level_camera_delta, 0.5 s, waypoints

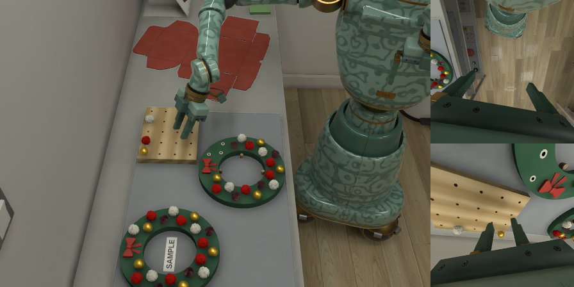R -101 1009 975, -36 91 -22, 51 0 -86, 37. L 521 793 936, 0 100 0, 96 0 -28, 110. Base. Camera 1105, 0 74 67, 100 0 0

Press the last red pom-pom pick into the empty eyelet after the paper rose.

R395510508500524500500 L500500500 B500500500
